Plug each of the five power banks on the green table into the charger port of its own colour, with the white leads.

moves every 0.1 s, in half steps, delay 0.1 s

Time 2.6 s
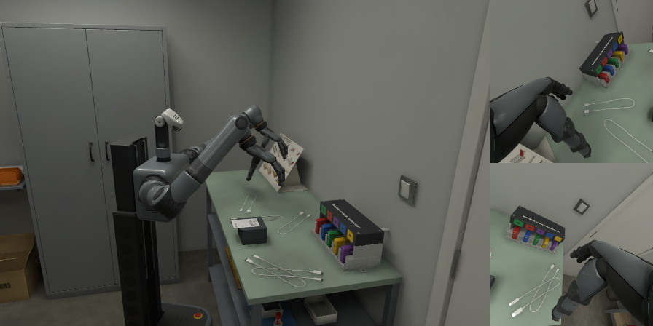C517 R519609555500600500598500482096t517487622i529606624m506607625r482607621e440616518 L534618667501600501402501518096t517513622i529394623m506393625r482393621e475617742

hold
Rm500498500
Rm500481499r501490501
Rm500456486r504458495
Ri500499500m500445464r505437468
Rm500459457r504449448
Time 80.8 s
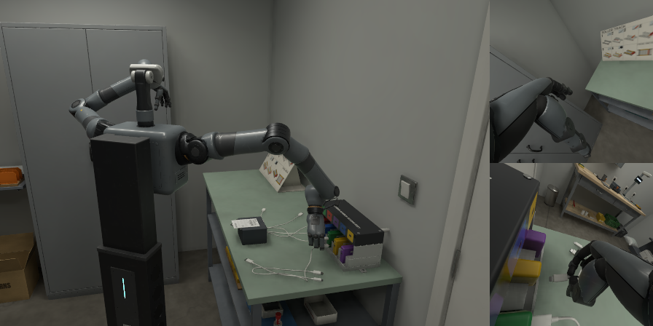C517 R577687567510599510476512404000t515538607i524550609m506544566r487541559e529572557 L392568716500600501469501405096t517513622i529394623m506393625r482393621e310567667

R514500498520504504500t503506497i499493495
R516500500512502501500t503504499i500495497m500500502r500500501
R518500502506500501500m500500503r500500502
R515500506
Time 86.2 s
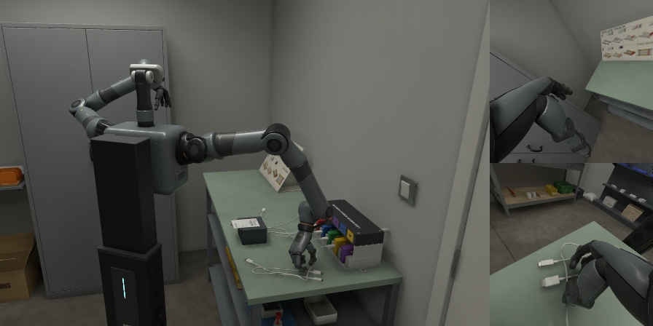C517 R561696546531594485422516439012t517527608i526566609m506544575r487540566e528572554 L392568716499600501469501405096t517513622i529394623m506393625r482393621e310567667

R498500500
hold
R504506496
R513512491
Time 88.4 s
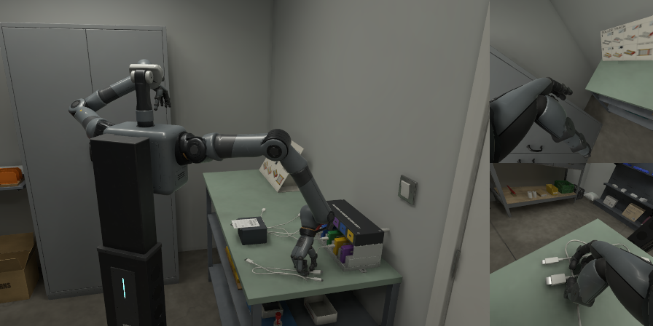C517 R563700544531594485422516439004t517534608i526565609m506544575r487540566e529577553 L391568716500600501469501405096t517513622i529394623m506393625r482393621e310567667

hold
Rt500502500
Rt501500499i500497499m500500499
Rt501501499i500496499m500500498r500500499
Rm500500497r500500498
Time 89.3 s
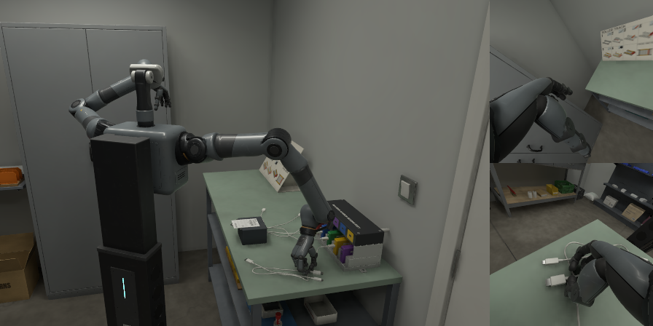C517 R564698544531594485422516439000t518536606i525560607m506544571r487540564e528575553 L392568716499600501469501405096t517513622i529394623m506393625r482393621e310567667

R533468492t500503499i500497499m500500497
R540468488t500499502i500500502m500500505r500500504
R540468488t500501502i500498502
R538472488t500502502i500497502
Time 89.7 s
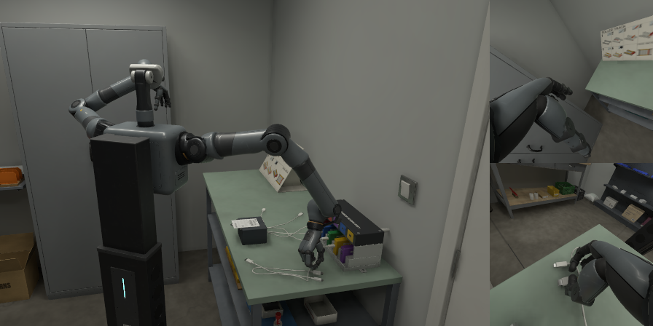C517 R571691542531594485422516439000t518537607i525559608m506544572r487540564e528572554 L391568716500600501469501405096t517513622i529394623m506393625r482393621e310567667

R527480491t500503500i500496500m500500502
Rt500504500i500495500
Ri500495500
Rt499500500i500497500
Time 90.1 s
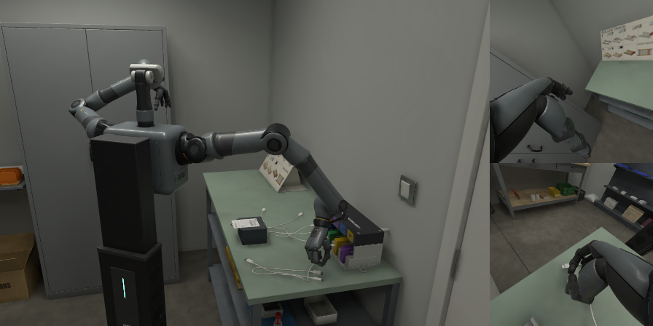C517 R575688541531594485422516439000t518541608i525553609m506544575r487540567e528572554 L392568716500600501469501405096t517513622i529394623m506393625r482393621e310567667

R494502503t500498500i500501500
R477510508t500494500i501506500
R460516512t500490500i501511500
R448522516t500488501i501511500
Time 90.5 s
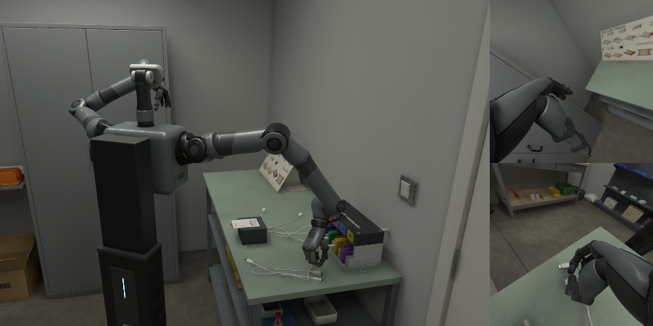C517 R571690542531594485422516439000t517535608i525559609m506544575r487540567e528571555 L392568716499600501469501405096t517513622i529394623m506393625r482393621e310567667

R448522516
R456520513t500496500
R471512509t500499499
R485506504
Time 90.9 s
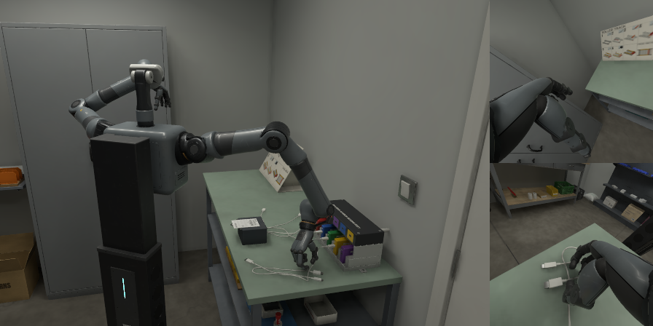C517 R562694545531594485422516439011t517527608i526566609m506544575r487540567e528570555 L391568716499600501469501405096t517513622i529394623m506393625r482393621e310567667

hold
hold
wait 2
R515500494500492500500t500495500i500505500
R529502489500482500500
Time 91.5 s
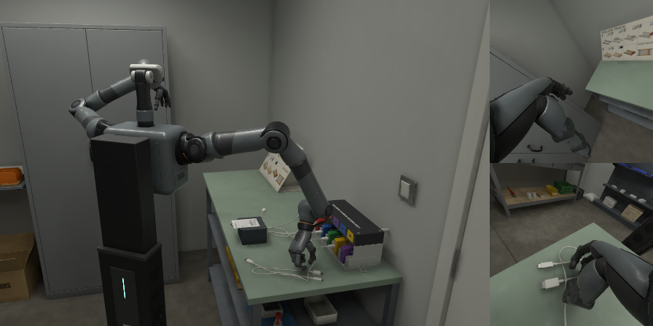C517 R562694545531594486424516437013t517526607i526567609m506544575r487540567e528570555 L391568716500600501469501405096t517513622i529394623m506393625r482393621e310567667

R536504486500478500500
R536504486500480500500i500501500
R525512489500486500500
R513520493500492500500
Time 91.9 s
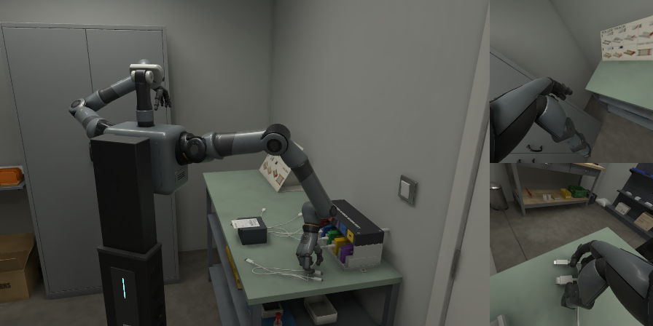C517 R569696542532594490433515427018t517522608i526570609m506544575r487540567e528573554 L392568716500600501469501405096t517513622i529394623m506393625r482393621e310567667

R504524498
R500522500
R500514502
R500512502
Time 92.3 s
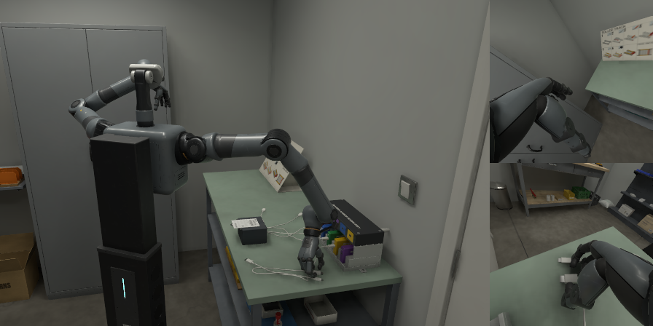C517 R570699542533594490434515426017t517522608i526569608m506544575r487540567e529577553 L391568716500600501469501405096t517513622i529394623m506393625r482393621e310567667

hold
Ri500503502
hold
Rt500503500i500500502
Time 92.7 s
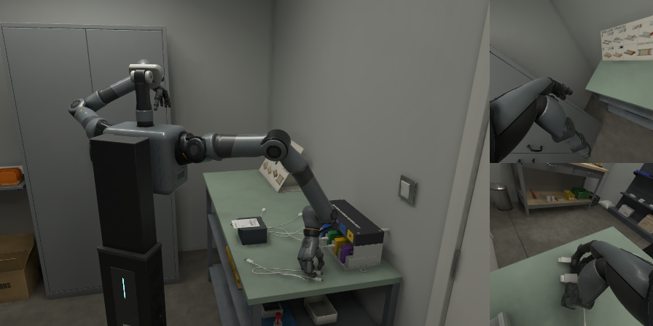C517 R570699542532594489434514426017t517522608i526569608m506544575r487540567e529577553 L391568716500600501469501405096t517513622i529394623m506393625r482393621e310567667

Rt500505500i500497502
hold
Rt500503500i500496501
Rt500502500i500496501
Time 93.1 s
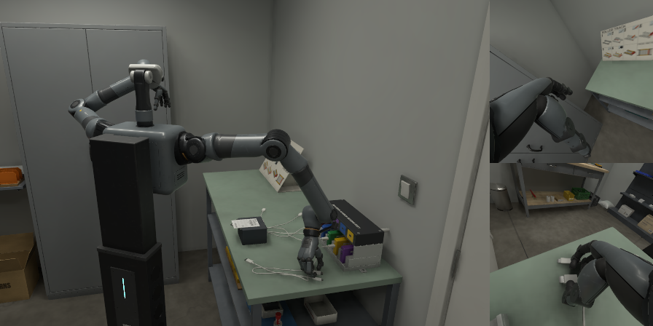C517 R569699541532594489434514426012t517527608i526566608m506544575r487540567e529577553 L391568716500600501469501405096t517513622i529394623m506393625r482393621e310567667

Rt500497500i500496501
Ri500496501
Ri500496500
Ri500495500
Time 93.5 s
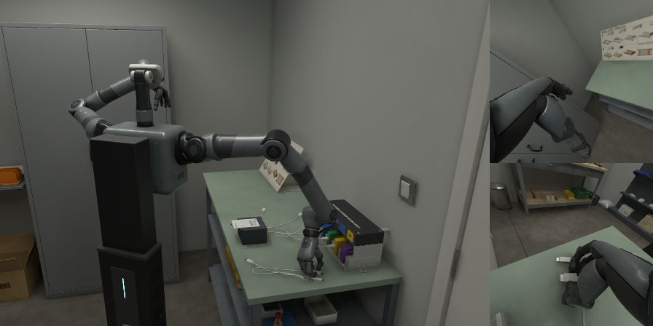C517 R569699542532594490434515427012t517525608i525561609m506544575r487540567e529577553 L391568716500600501469501405096t517513622i529394623m506393625r482393621e310567667

Ri500495500
Ri500495500
Ri500495500
Ri500497500
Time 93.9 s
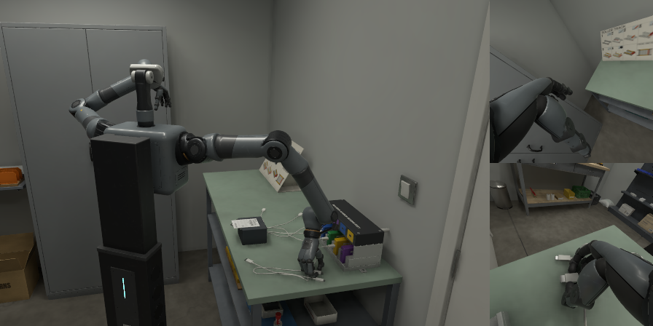C517 R570700542532594491434515427010t517524608i525555609m506544575r487540567e529578553 L391568716500600501469501405096t517513622i529394623m506393625r482393621e310567667

Rt501505499i500497498m500500499r500500499
Rt501510497i500494495m500500497r500500497
Rt501513496i499491493
Rm500500497r500500497
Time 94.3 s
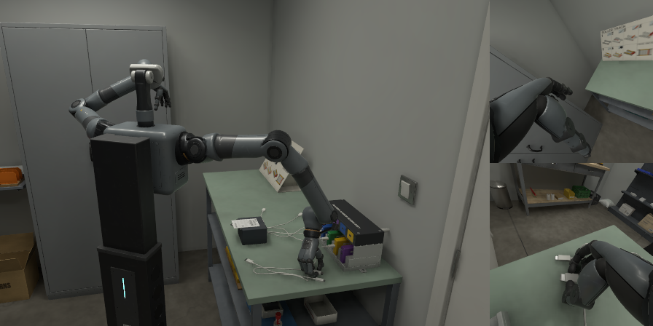C517 R570700542533594491434515427006t518528608i525556609m506544573r487540564e529577553 L392568716499600501469501405096t517513622i529394623m506393625r482393621e310567667

R500494500t501511495i499487492m500500497r500500497
R502488498m500500497r500500497
R513488495m500500497r500500497
R525492493
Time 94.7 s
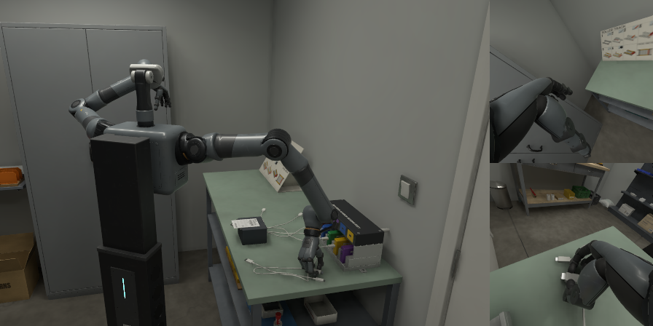C517 R570698542532594491434515427005t517529608i525556609m506544569r487540561e528576553 L392568716499600501469501405096t517513622i529394623m506393625r482393621e310567667

R533496490i499486492m500500497r500501497
R538500488
R537502490m500500497r500501498
R529504491
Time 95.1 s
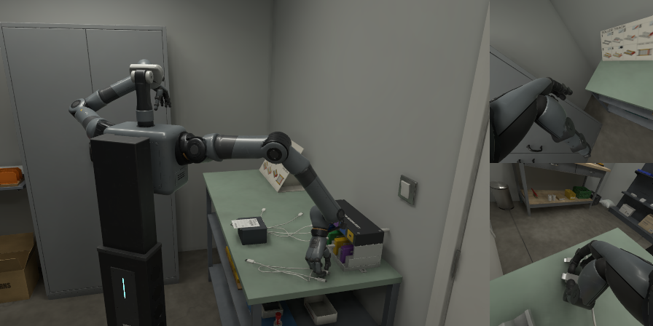C517 R579698539532594491434515427005t517529608i525556610m506544566r487541558e529580552 L392568716500600501469501405096t517513622i529394623m506393625r482393621e310567667

R517504494m500501498r500501499
R504502498500500498500
hold
hold
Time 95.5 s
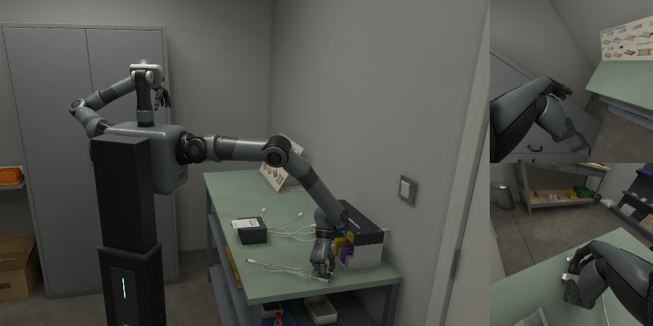C517 R581698539533594491434516427005t517529608i525556610m506545564r487542557e529582552 L392568716499600501469501405096t517513622i529394623m506393625r482393621e310567667

hold
R499500508
R500500516
R500502522
R498502522
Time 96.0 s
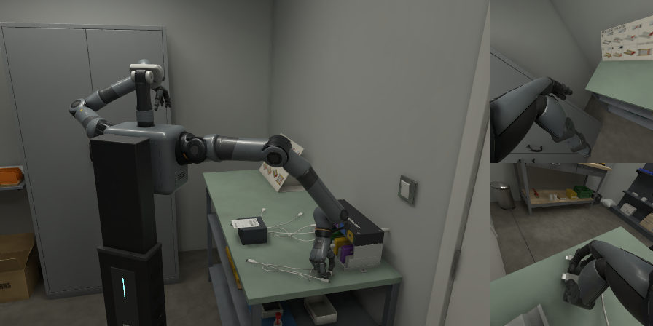C517 R581698541533594491434516427005t517529608i525556610m506545564r487542557e529582552 L392568716499600501469501405096t517513622i529394623m506393625r482393621e310567667

R499500512
R500500504
hold
hold
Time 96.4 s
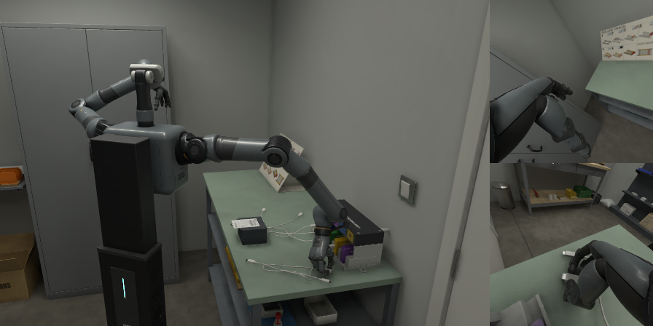C517 R580699543533594491434516427005t517529608i525556610m506545564r487542557e529583553 L392568716499600501469501405096t517513622i529394623m506393625r482393621e310567667

hold
hold
hold
Rt502507497i499490494
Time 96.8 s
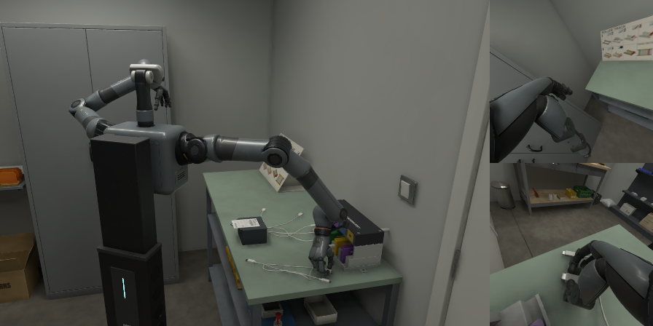C517 R580699543533594491434516427005t517529608i525556610m506545564r487542557e529583553 L392568716499600501469501405096t517513622i529394623m506393625r482393621e310567667

Rt501502499i500496498
Rt500499500i500501500
Rt500498500
Rt500497500i500502500
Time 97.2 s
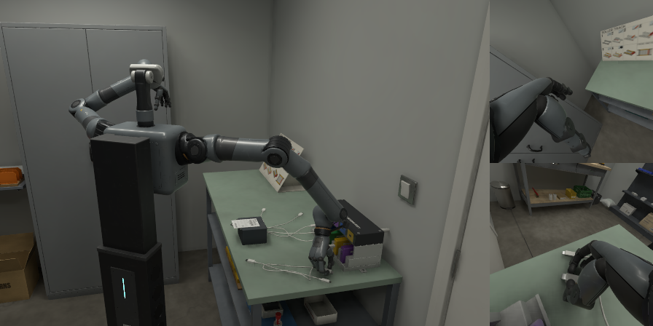C517 R580699543533594491434516427006t517528608i525556610m506545564r487542557e529583553 L392568716500600501469501405096t517513622i529394623m506393625r482393621e310567667

Rt500497500i500503500
Rt500495500i501508500m500499503r500499502
Rt500498499i501508499m500499506r500499505
Rt500501500m500499507r500498506
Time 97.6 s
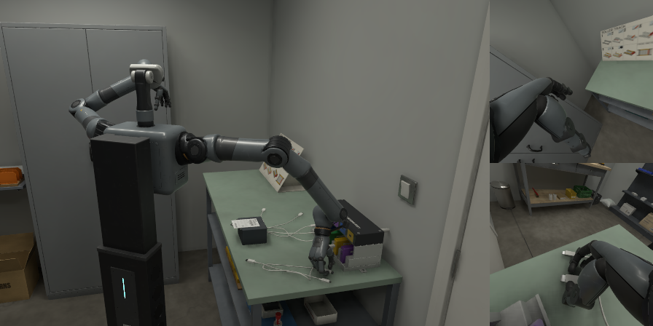C517 R580699543533594491434516427013t517524608i525562610m506544566r487542558e529583553 L392568716499600501469501405096t517513622i529394623m506393625r482393621e310567667

Rt500504500m500500506r500499506
R500498500m500500505r500499505
R496490502
R491480505500502500500m500500502r500500502
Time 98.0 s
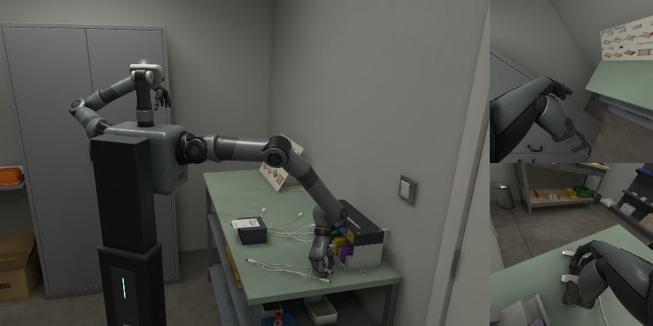C517 R580698543533594491434516427012t517527608i526566609m506544573r487540565e529582553 L392568716499600501469501405096t517513622i529394623m506393625r482393621e310567667

R481480510500506500500
R468486515500510502500
R464490516500512500500
R468492515500510500500
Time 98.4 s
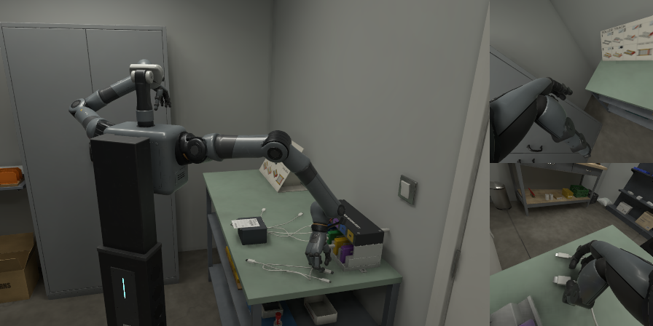C517 R575695546532594489430516430011t517527608i526566609m506544575r487540566e529576554 L391568716499600501469501405096t517513622i529394623m506393625r482393621e310567667

R481496508
hold
R500500500
hold
R500500500500502500500
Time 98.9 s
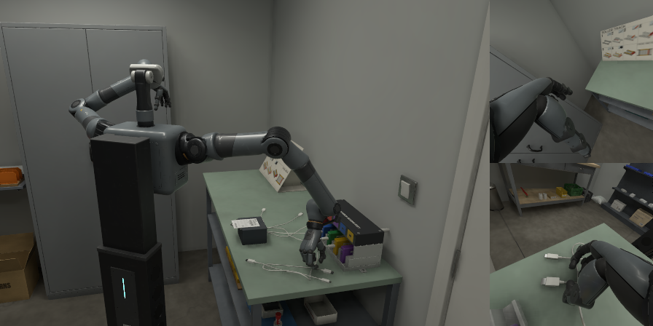C517 R572694547532594488428516433011t517527608i526566609m506544575r487540567e529575554 L392568716499600501469501405096t517513622i529394623m506393625r482393621e310567667

R504504500500506500500
R508512501500510500500
R510520499500510500500
R508524499500510500500
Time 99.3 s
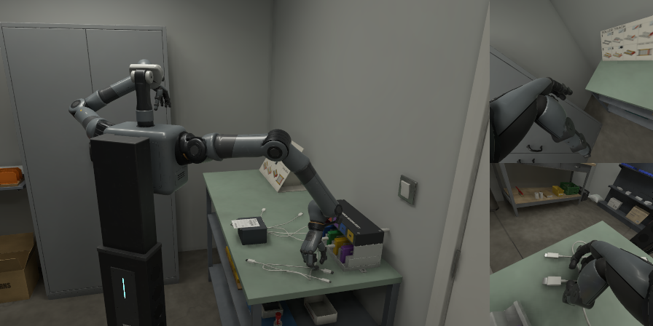C517 R573696547531594486424516437011t517527608i526566609m506544575r487540567e529579553 L391568716500600501469501405096t517513622i529394623m506393625r482393621e310567667

R504522498
R502518500
R500510500
hold
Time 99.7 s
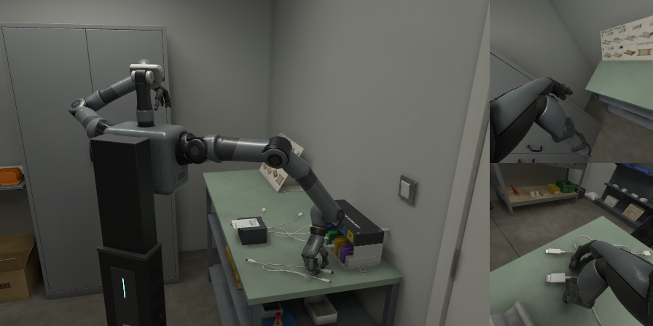C517 R574700547531594485422516439011t517527608i526565609m506544575r487540567e529584553 L392568716500600501469501405096t517513622i529394623m506393625r482393621e310567667

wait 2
Rt500502499i500497500
Rt500504500i499495500
hold
Rt500503500i499495500
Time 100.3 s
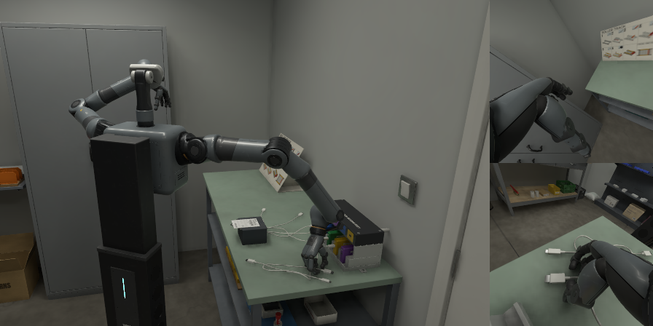C517 R574700547531594485422516439007t517530608i525562609m506544575r487540567e529584553 L391568716500600501469501405096t517513622i529394623m506393625r482393621e310567667

Rt500502500i499495500
Rt500502500i499495500
Rt500503500i499495500
Rt500504500i499495500
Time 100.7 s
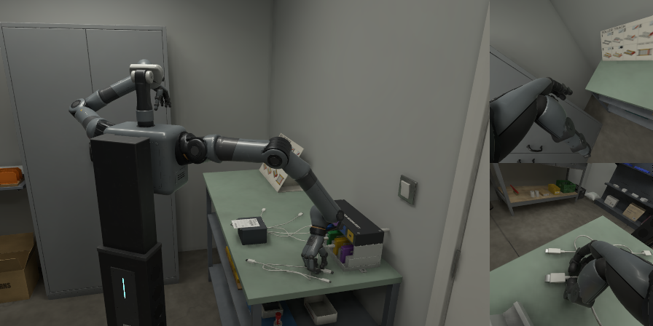C517 R574700547531594485422516439001t517532608i525556609m506544575r487540567e529584553 L392568716499600501469501405096t517513622i529394623m506393625r482393621e310567667

Rt500504500i499495500
Rt500504500i499495500
R500498500t500505500i499495499
R500490500t501503498i500497498
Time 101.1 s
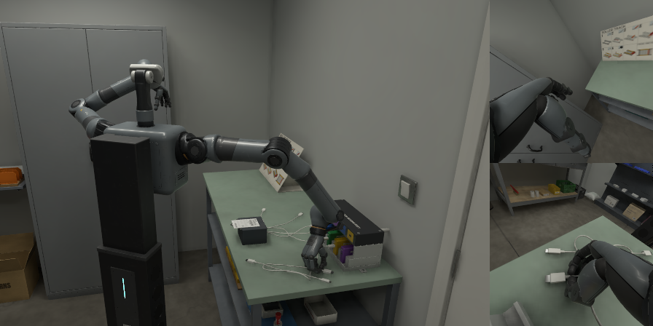C517 R574700547531594485422516439000t517536608i524551610m506544575r487540567e529583553 L392568716500600501469501405096t517513622i529394623m506393625r482393621e310567667

R500482500t501505497i500495497m500500498r500500498
R500468500t501506496i499494496m500500497
R500458500t501507497m500500497r500500497
R498454500m500500497r500500497
